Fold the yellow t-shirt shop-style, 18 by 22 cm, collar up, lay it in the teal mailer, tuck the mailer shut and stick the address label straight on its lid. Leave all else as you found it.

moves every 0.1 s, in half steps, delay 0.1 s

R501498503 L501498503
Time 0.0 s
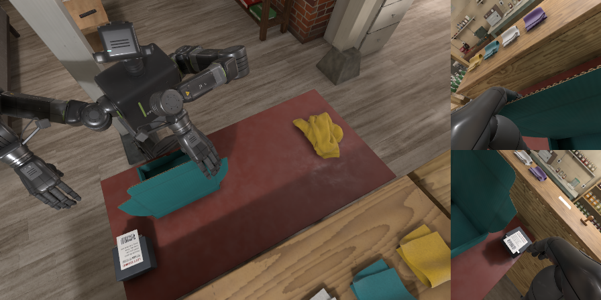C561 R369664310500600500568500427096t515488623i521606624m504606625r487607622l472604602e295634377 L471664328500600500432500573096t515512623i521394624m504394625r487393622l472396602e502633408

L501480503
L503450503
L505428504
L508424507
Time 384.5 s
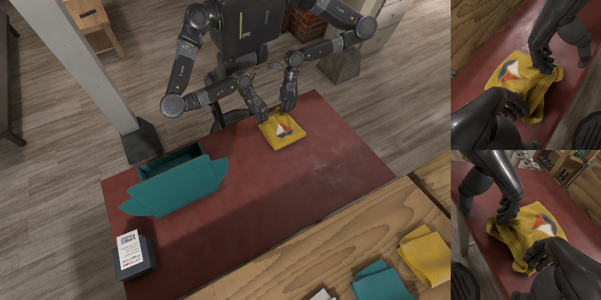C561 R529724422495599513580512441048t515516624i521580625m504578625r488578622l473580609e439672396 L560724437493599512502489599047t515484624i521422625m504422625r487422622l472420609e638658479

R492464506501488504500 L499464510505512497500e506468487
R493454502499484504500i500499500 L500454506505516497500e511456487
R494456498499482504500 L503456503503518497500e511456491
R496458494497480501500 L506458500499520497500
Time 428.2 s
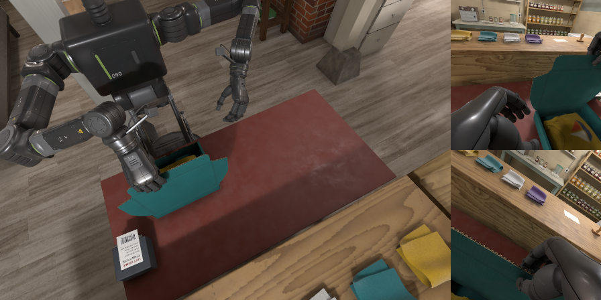C561 R446653311512599506544500410002t515537625i521555626m504553626r488553622l472557609e353629327 L490663378442574467450500587042t515482624i521425626m504424626r488424621l472422610e518628493

Rt500506498i500498499m500498499r500499499l501494500
Rt501511496i499497498m500497498
Rt501517494i499495497m500496497
Rt501515494
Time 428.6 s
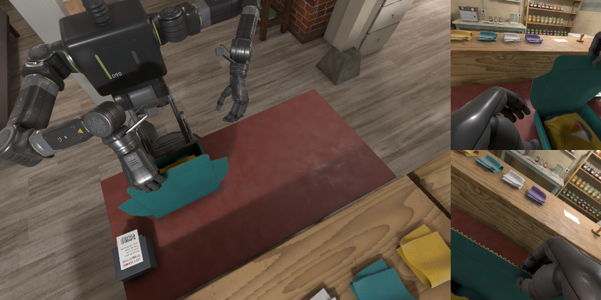C561 R446653311512599506544500410000t515538625i521553625m504552626r487552621l472551610e353629327 L490663378442574467450500587042t515482624i521425626m504424626r488424621l472422610e518628493

Rt501516495i500494498m501495498l501498499
Rm501495498r500498499
Rt501514495
R496498501495500496500
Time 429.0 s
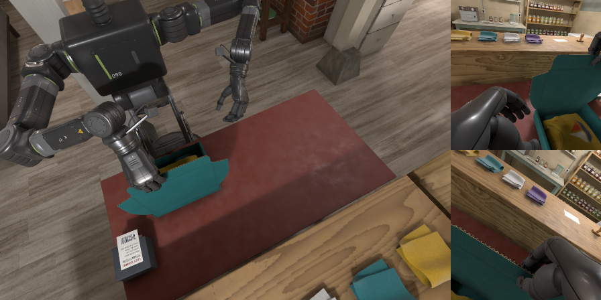C561 R445653311512599506544500410000t515539625i521553625m504552626r487552621l472551610e353629327 L490663378442574467450500587042t515482624i521425626m504424626r488424621l472422610e518628493

R494500506484500491500
R492500510473502487500
R491500514467502485500
R491502514468500483500
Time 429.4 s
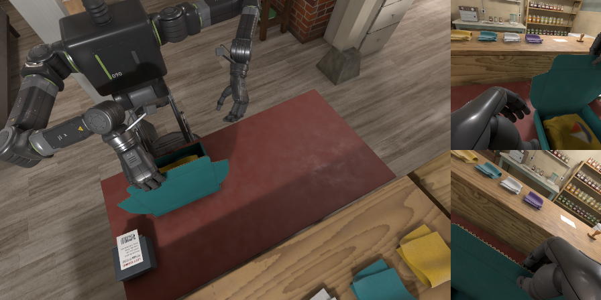C561 R445653312518598494543487411000t515539624i521553625m504552626r487552621l472551610e349631327 L490663378442574467450500587042t515482624i521425626m504424626r488424621l472422610e518628493

R491502514468500483500
R492504512468500483500
R492506512468502483500e483518501
R492508510468502483500
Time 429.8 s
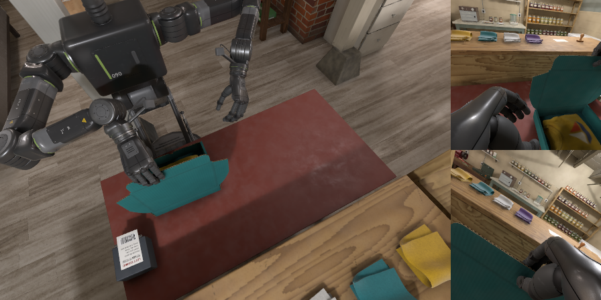C561 R444653314529592473541463417000t516539624i521553625m504552626r487552621l472552610e344635327 L490663378442574467450500587042t515482624i521425626m504424626r488424621l472422610e518628493

R492508510467502485500
R492510510465502484500
R493512508466502482500r501500500
R493514508468500483500
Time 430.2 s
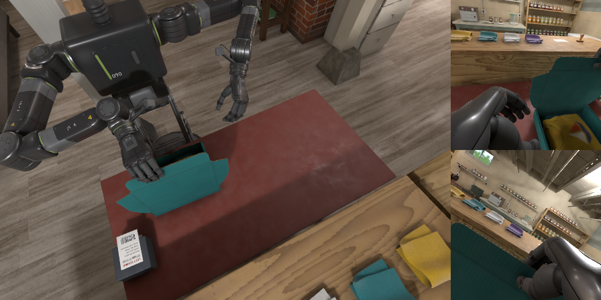C561 R444653315536582456537444426000t516539624i521554625m504552626r487552621l472553610e342638327 L490663378442574467450500587042t515482624i521425626m504424626r488424621l472422610e518629493

R494516506468500483500e492530506
R494514506466502482500i499490496
R494514506466502482500i499491497
R492516504466502482500
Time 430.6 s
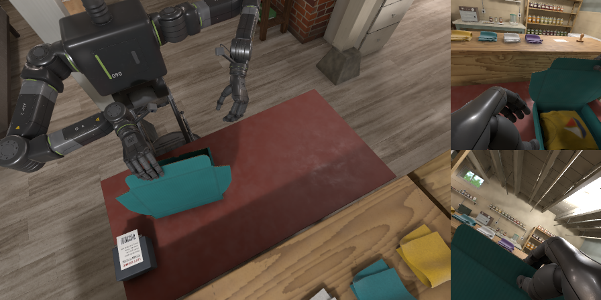C561 R443654317546564438529424442000t516540624i521556626m504551625r488552621l473551609e341645329 L490663378442574467450500587042t515482624i521425626m504424626r488424621l472422610e518628493

R493516502466500482500
R494518500466500482500e499532508
R494518500466500482500e504528508
R496516501471502484500
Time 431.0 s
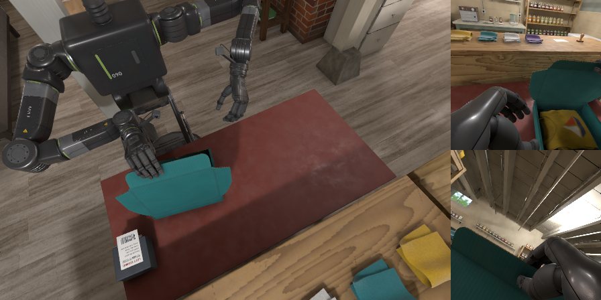C561 R442655318552544427520411460000t515540624i521557626m504552626r488552621l473551609e340651330 L490663378442574467450500587042t515482624i521425626m504424626r488424621l472422610e518629493

Ri499488496
hold
R498506493498500499500
hold
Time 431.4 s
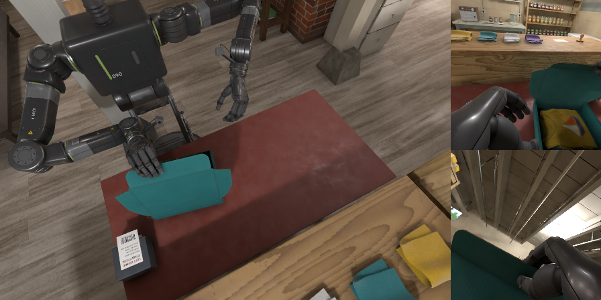C561 R442656319553535423515406468000t515540624i521556626m504552626r488552621l473551609e341653331 L490663378442574467450500587042t515482624i521425626m504424626r488424621l472422610e518629493

hold
L499502491499510496500t500497500i500503500m500503500r500502500l501501500
L497504484496518492500t500494500i500506500m500506500r500505500l501504500
L497508478496526488500
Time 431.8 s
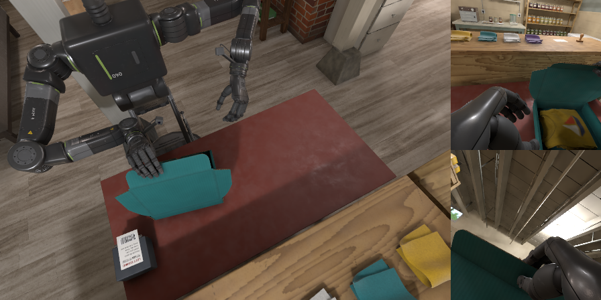C561 R442656319553534423516406469000t515540624i521556626m504552626r488552621l473551609e341653331 L490664378442575469453501588040t515481624i521426626m504426626r488425621l472422610e519629491

L497508478496526488500t500496500i500506500m500506500r500505500l500504500
L497510478496528488500t500496500i500506500m500506500r500505500l500504500
L494510479496528488500i500506500m500506500r500505500
L495514477494528487500t500497500i500506500m500506500r500505500l500504500
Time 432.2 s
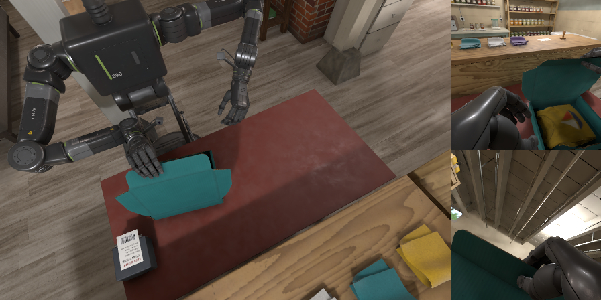C561 R442656319553534423516406469000t515540624i521556626m504552626r488552621l473551609e341653331 L490666374443579476470507595026t515475624i521434626m504434626r488431621l473427610e521628485

L495514477494528487500t500496500i500506500m500506500r500505500l500505500
Rt502512496i499489496l500498499 L493516477494530487500t500496500i500506499m500506499r500505500
L492518479494530485500t500496500i500506499m500506499r500505500l500505500
L493520477494532485500t500496500i500506500m500505500r500505500l500505500
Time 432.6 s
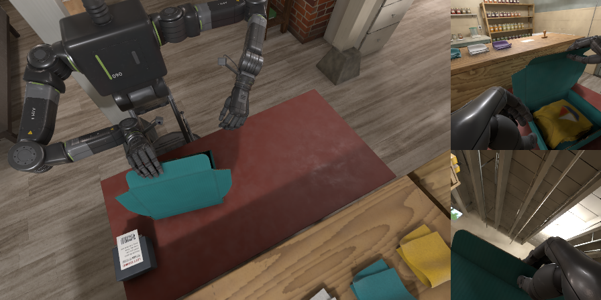C561 R442656319553534423516406469000t515540624i521556626m504552626r488552621l472551609e341653331 L489669370446582484490513599015t515471624i521441625m504441625r488438621l473433610e524628478

L491522476494534485500t500496500m500504500r500505500l500506500
L492524474494534485500t500496500i500504500m500504500r500505500l500506500
L489526475493534483500t500496500i500505500m500505500r500505500l500506500
L491528476493534483500t500496500r500505500l500506500
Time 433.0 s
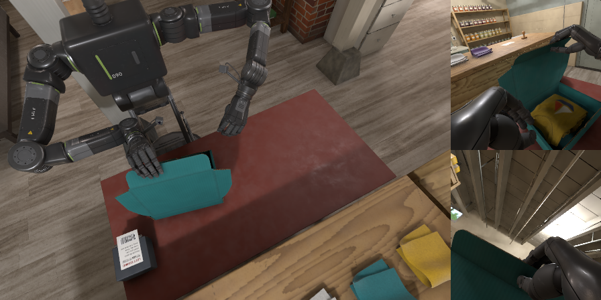C561 R442656319554534423516406469000t515540624i521556626m504552626r488552621l472551609e340653331 L488674366451587492513516598005t515466624i521447626m504446625r488444622l472440610e526629468

L489528475493536483500t500495500r500505500l500506500e507502447
L489530475492536485500t500495500l500505500e505504447
L487530475492536485500t500495500e503504444
L488534477493536483500t500495500
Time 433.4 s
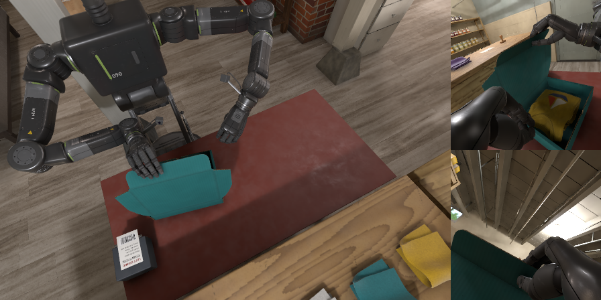C561 R442656318554534423515406469000t515540624i521556626m504552626r488552621l472551609e340653331 L487680362460592498538518591000t515462624i521449626m504449625r488449622l472446610e527630458

L488532477493536483500t500495498i500503498m500501499
L488532477493536483500t501487495i499508497m500504498
L486534479495536484500t502484493i499509496
L486534479495534484500t501491497i499506498m500502499
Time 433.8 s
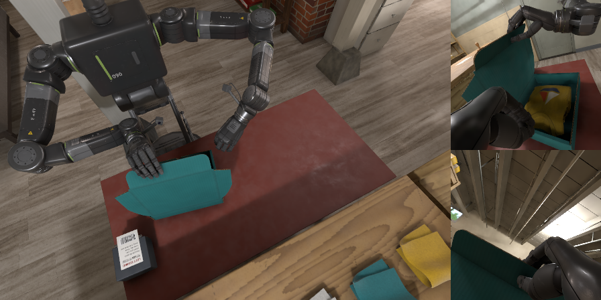C561 R442656318554534423515406469000t515540624i521556626m504552626r488552621l472551609e340653331 L485687358470595502560517578000t515458624i521449626m504451625r488449622l472447610e527632447

L485534480494532485500t501498500i500503499m500500501
R497504497 L487534481494532485500t501499499i500502499m500500501
L487534481494532485500m500501500
L487534483494532485500m500501499
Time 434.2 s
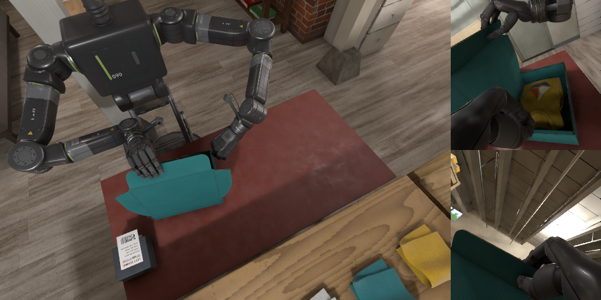C561 R442656318554534423516406469000t515540624i521556626m504552626r488552621l472551609e341653331 L483694354480598505577513562000t515459624i521449626m504450626r488449622l472447610e525635438

Ri499488495m500495497 L487536483494530487500m500500499
L486536485494528487500
L486538485494528487500e486508460
L485538487494526487500
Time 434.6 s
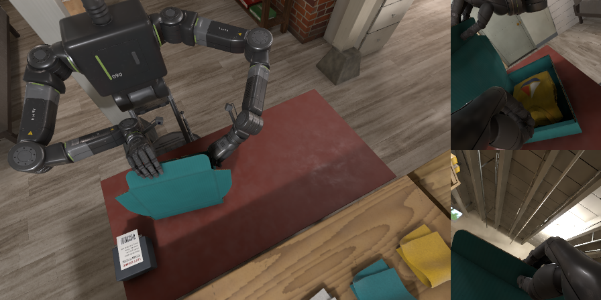C561 R442656318554534423516406469000t515540624i521555626m504552625r488552621l472551609e341653331 L482701351489599504589508545000t515459623i521449625m504450625r488449622l472447610e522638430

L486538485494526487500
L485540487496526488500
L487536487496524488500
L490524492498516493500t501497500i499503499
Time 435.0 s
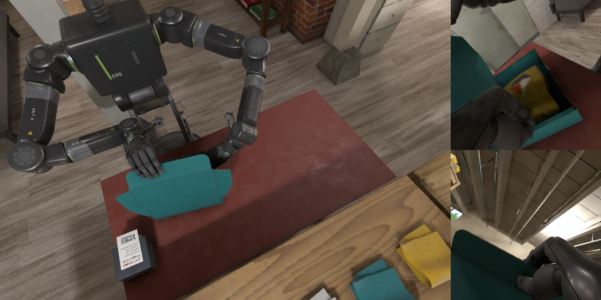C561 R442656318554534423515406469000t515540624i521555626m504552625r488552621l472551609e341653331 L480709348498600501596502529000t515459623i521449625m504450625r488449622l472447610e519641422

hold
hold
L498496499498500499500i500503499
hold
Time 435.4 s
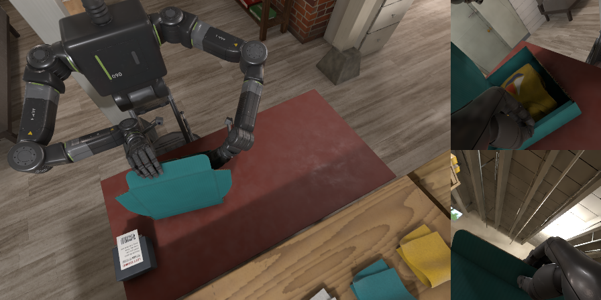C561 R442656318554534423515406469000t515540624i521555626m504552625r488552621l472551609e341653331 L479711347500600501597500524000t515459624i521449626m504450625r488449622l472447610e519641421

L497502501
L497512501
L497518501
L498514499
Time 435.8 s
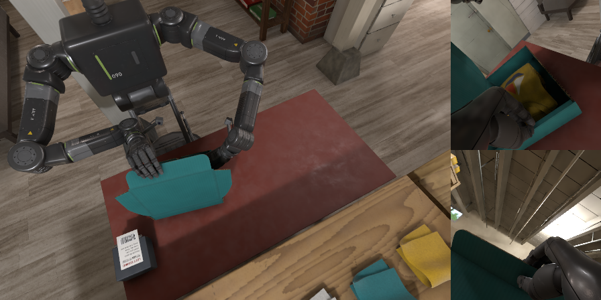C561 R442656318554534423515406469000t515540624i521555626m504552625r488552621l472551609e341653331 L479713347500600500597500524000t515459624i521449625m504451624r488449622l472447610e518642421

L499512502
L499516502
hold
L501516503t502485494i499507497m500502500
Lt504472487i498514494m501505498
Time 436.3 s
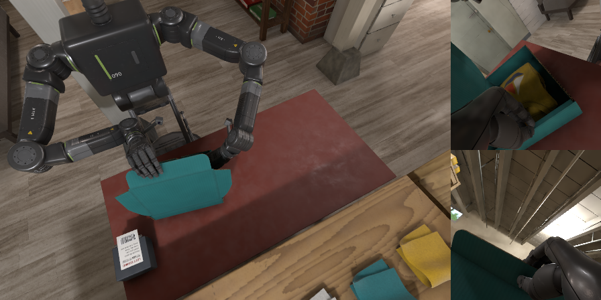C561 R442656319554534423515406469000t515540624i521555626m504552625r488552621l472551609e341653331 L479713347500600499597501524000t514460624i521451625m504452623r488449622l472447610e518643421

Lt505467482i498517491m501507497
Li497517492
Li494518491m500508497r500504500l500504500
Lt505474486
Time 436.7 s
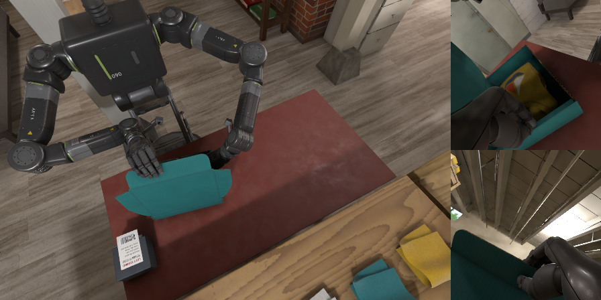C561 R442656319554534423515406469000t515540624i521555626m504552625r488552621l472551609e341653331 L479713347500600499597501524000t514454622i523451625m505452623r488449622l472447610e518643421

Lt504479490i497516493m500506498
Lt504484493i497513495m501504499
R498502493498500499500 L499514504t503488495i498509496m501501500r500498500l500499500
R496498494496500499500 L496510507503498499500t503486494m500502499l500497500
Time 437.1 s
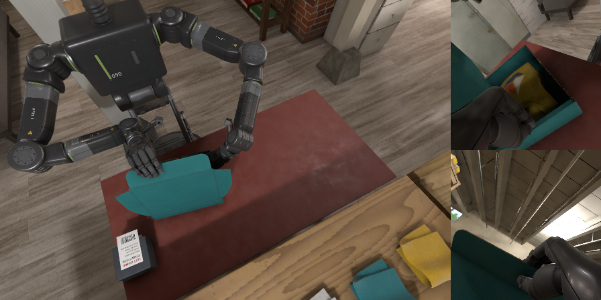C561 R442656319554534423515406469000t515540624i521555626m504552625r488552621l472551609e341653331 L479713347500600499597501524000t514455623i524453625m504454623r488453622l472451610e518643421

R496498492494498498500 L494510513503496499500t503485493i495510495r500501500l500500499
R494500492494498498500 L493508515t503486494i497506497m500501500r500497500l500497500
R494500492492496498500t501511496i500490496 L491508516502496501500t504484493i498507496
R494500492492496498500 L490508518502496501500i498511495m501503499r500501500l500501500
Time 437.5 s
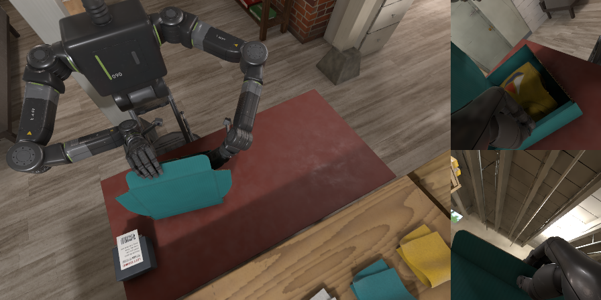C561 R442656318555532423516405472000t516540624i521555626m504552625r488552621l473550609e339653331 L478713348500600499597500526000t513456623i521452625m504453623r488451622l472449609e519642423

R497500491490496497500 L487510519502494501500t504483493i499510496m500502499r500499500l500499500
R497500491490496497500 L487510519t504487495m500503500r500503500l500503500
R497502491491496495500 L487508519503496499500t504488496e505494510
R499502491491494495500 L487508519503494499500t503490496i499509496m500502500e505494510
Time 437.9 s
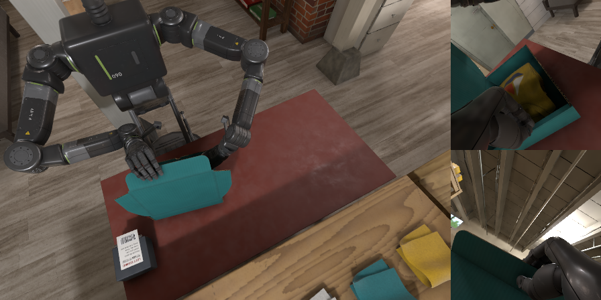C561 R442656317558527423515404477000t516539624i522556625m504551625r488552621l472550609e337652331 L476713350500600499596500529000t513456623i522452625m504453623r487451622l472449610e520642425

R499502491490494497500 L487510519502494501500t502494498i498503498m500499500r500497500l501497500e505496510
R499502491489494496500 L487510521504494501500t503491497i498507497m500501500r500501500l501500500
R501504492489494496500 L485508520504494501500t503489496i498508497
R501504490489492494500 L484508522502494501500t503488496i499510496
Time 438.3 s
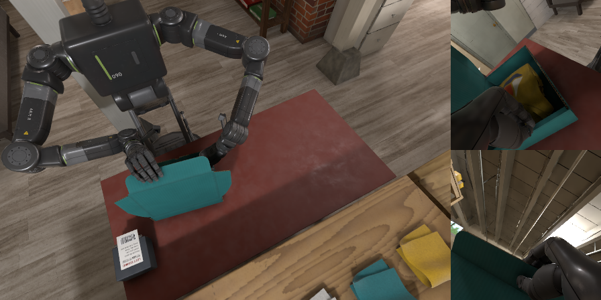C561 R442656315561522424514402483000t516540624i522556626m504551625r488552621l472550609e336652331 L475713352500600499595500533000t513457623i521451625m504453623r487451622l473449610e521640427

R501504490491492495500 L485510520502494501500t503487495i499510496
R502504492490494497500 L487510519502494501500t504486494i499511495
R502504492490494497500 L487510519502494501500t504485494m501502500
R502504492491494495500 L487510519502494501500t504484493i498511495m501503499
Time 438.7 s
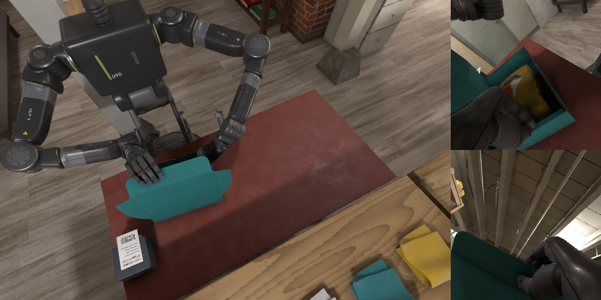C561 R443657314565516426513401489000t516540624i522556626m504551625r488552621l472550609e335652331 L473713355500600499593500536000t513457623i521452625m504454623r487453622l473451610e522640429

R502504492491494495500 L490510518502494501500t504483493i498512495
R502504492491496495500 L490510518t504482492
R502504494493496496500 L488510517504496501500t504481492i499514494
R504504495493496496500e507496498 L489510515504496501500t505479491m500504499
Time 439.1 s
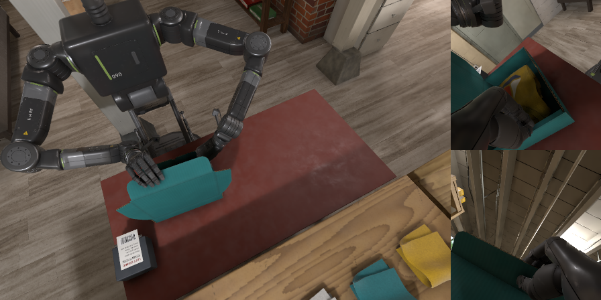C561 R444657312568511427510401495000t516540624i522556626m504551625r488552621l472550609e335653331 L471713357500600499592500540000t512457623i518451625m504454623r487453622l473451610e523639431

R504504495494496498500t500511497m500496499l502499500 L489510515502496501500t505478490i499514493m500504498
R504504495494496498500 L491510514502496501500t504477489i495510495
L492510512t504477489m501504498
L496510507t505477489i497511495m501505498
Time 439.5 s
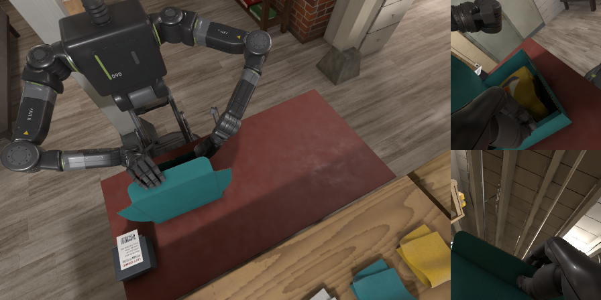C561 R444658312569508429509400498000t516540624i522556626m504551626r488552621l473550609e336652331 L470713358500600499591500542000t513455623i522455624m503453624r487453622l473451610e523639432

Li497512494
Lt505483492i498510495m501504498
Lt504491497i500503499m501501500r500496500l500497500
hold
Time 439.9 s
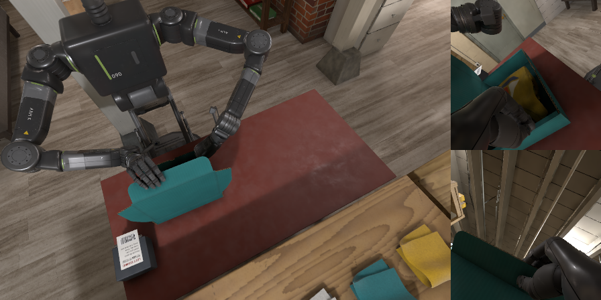C561 R444658312570508429509400498000t516540624i522556626m503552626r488552621l473550609e336652331 L470713359500600499591500543000t512454622i520455624m504452624r487453622l473450610e523639432

Rt500506498i499494498m500498499l501499500 Lt505484493i499507496m501505498r500498500
R500502500501502498500t500501500i500499500m500499500l500499500 Lt504490496i499503498m500501499r500498500l500498500
R497504501503504499500t500499500i500501500m500501500r500501500l500501500 Lt505483492i498510495m500505498r500503500l500502500
R497506503504506499500t500498500i500501500m500502500r500502500 Lt504489496i499508497m500504499l500503500
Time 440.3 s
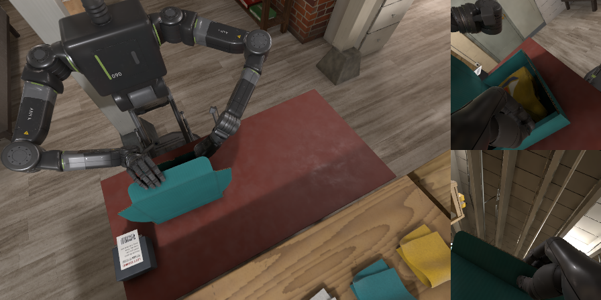C561 R444658312569508428509400498000t516539624i522557626m503552626r488552621l472551610e336652331 L470713359500600499591500543000t512455623i520453624m504451624r487450622l473447609e523639432

R496510505504506501500t500498500i500501500m500502500r500503500l501501499 Lt505490496i500504498m501502499r500499500l500499500
R496514505504506501500t500497500i500502500m500503500r500504500l500502500
R498516506506506500500t500492500i500507499m500510499r500509500l500511500 Lt505488495m501502499
R498516506506506500500t500487500i500513498m500515499r500509500l501521499 Lt505487495i500508497m501505500r500503500l500503500
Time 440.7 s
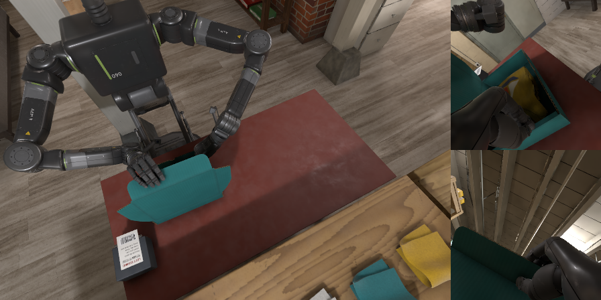C561 R443659313566510426510401495009t516536624i522562626m503557626r488557621l472557610e336654331 L470713359500600499591500543000t512455623i520455624m504451623r487449622l473447609e523639432

R498516508506506500500t499483500i499517498m500520499r500512500l501524498 Lt505486494i500508496m500505499
R498516508i499518498m501514500r500515501l503520497 Lt505485494i499508496
R498516508504504499500i498513498m501507500r500511501l503514497
R498516508504506499500i499506500r499507500 Lt504491497i499505498m501503500
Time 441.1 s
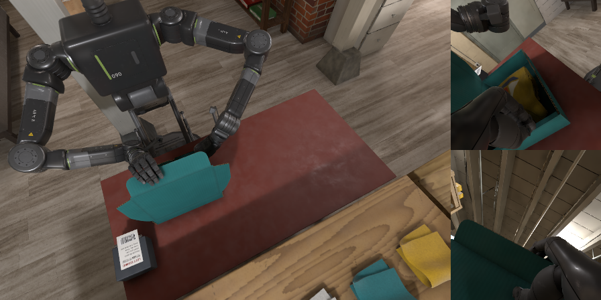C561 R443662314564513424510401492043t515520624i521581624m504576625r488571621l473582608e337656332 L470713359500600499591500542000t512455622i521455624m503452624r487453622l473451609e523639432

R499516508506506500500i500495501l502505499 Lt504495499i501500500m501500500r500496500l500498500
R500518506506506502500i501491502 Lt505494498l500496500
R501518504506506502500i501491501l501500500 Lt504495499
R501516503506506502500i500492501l501497501 Lt504492497i499503498m500502499
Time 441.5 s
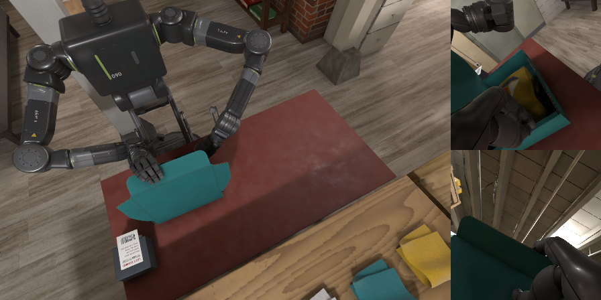C561 R442665316561516422510401488044t515519624i521580625m504576625r488575621l474590606e338659333 L470713359500600499591500543000t512454622i522453625m504451624r487450621l473448609e523639432

R502516501506506502500i500492501l501496501 Lt504491497i499504498
R502516501506506502500i500493500m500499500l501495502 Lt504490496i499506497m501504499r500502500l500501500
R503516499506506502500i500492500l501494502 Lt504489496i498509497m501505499r500504500l500504500
R503518497506506502500m500497499r500499500l501494502 Lt504488495i498510496
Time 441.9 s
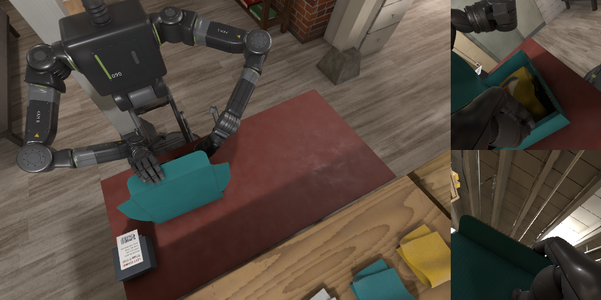C561 R442666316558518420510402485045t515519624i521579626m504578626r487577621l474586607e339661334 L470713359500600499590500543000t513454622i521453624m504451624r487451622l472448610e523639432

R503520497506504502500i500491499m500496499l501492501e514504502 Lt504487495
R506522496508506502500l501492501 Lt505486494i499507497m501504499r500497500l500497500
R506522496i500490498m500494499r501497500l501492501 Lt505485493i500507496m501504498
R504524493507506504500i499489498r501496500l500494501 Lt505484493i500508496
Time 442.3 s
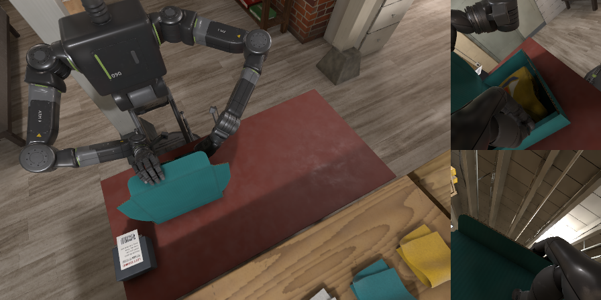C561 R442667316555519419509402483045t515519624i521579626m504579626r487579622l474579609e342661334 L470713359500600499590500543000t512454622i520453624m504451624r487451622l473448609e523639432

R504526493509506505500i499488498m500493499r501495500l500494501 Lt505483492
R504528493510506503500i499487498m500492498r500494500 Lt505483492i498513495m500507498r500503500l500504500
R504528493510506503500m500491498l499496500 Lt505482491
R505528491510504503500i500487498m500490498r500493499 Li498510495m500506498r500499500l500501500
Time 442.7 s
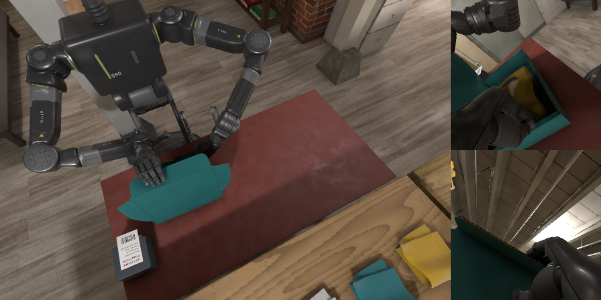C561 R443668316552521417509402480045t515519624i521578625m504579626r487579622l474575610e343662334 L470713359500600499591500543000t512453622i519454624m503452624r487452622l472450610e523639432

R505526491509504505500i500487498 Lt506480490i500510494l500497499
Ri500487498m500489498r501492499l499500500 Lt507479489i500510494m502506497
Ri500486499m500488498r501491499l499501500 Lt506479489i499511494r500499500l500498500
Rm500487498r501491498l499503500 Lt506478489i498511495
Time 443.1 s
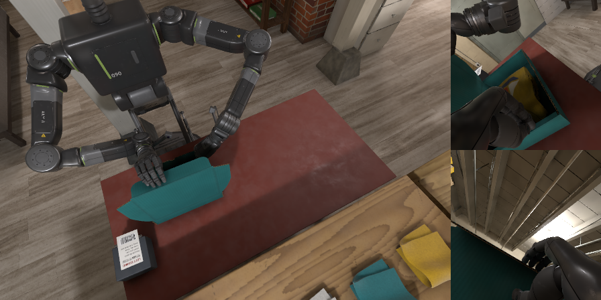C561 R443668315551522417509403479045t515519624i521577625m504580626r487579622l473574609e344663335 L470713359500600499590500543000t514452621i523455623m504451624r487449622l472447609e523639432

R502524494i500486498m500486497l500504500 Lt505478488
Rm501485497r500491498 Lt506477488i498512494m500507497
Ri499486497m501485496r500491498 Lt505479489i498511494
Rm501484496 Lt504488494i500506498m500504499
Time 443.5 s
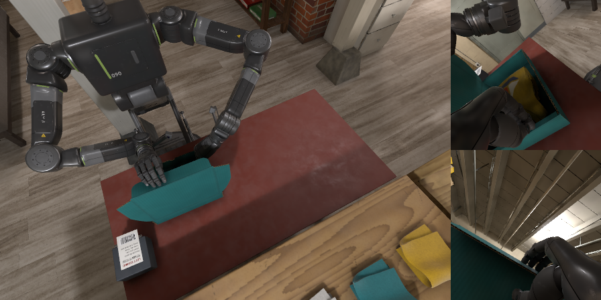C561 R443668315551522417509403479044t515519624i521576626m504579626r488577622l473578609e344663335 L469713359500600499591500542000t512451621i521454624m503451624r487449622l472447609e523639432

R504522495m500484496 Lt502496497i501501500m500501500
R502512494m500483496r500491499 Lt501505501i501496502m500498502
R501500496 Lt500505500
R500490500m501484496 Lt500504500i501496501
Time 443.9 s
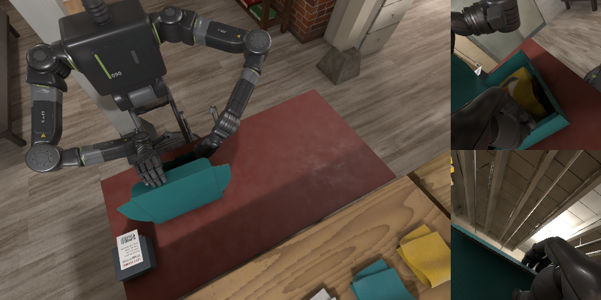C561 R443668315551523417509403479041t515519624i521573625m504576626r487574621l473578609e344663335 L469713359500600499591500542000t513454621i523453624m503452623r487449622l472447609e523639432

R497484503i500491498m501486496r500495499 Lt501498499i500501500m499499502
R494482511i500494499r500498499e497488495 Lt503485494i499507497m500502500
R490480518i500497500m500494498r500501500e497490495 Lt505474486i498512493m500505498
R488480523i500500501m500498499r500506501e497494497 Lt505474486i497512493m501505498
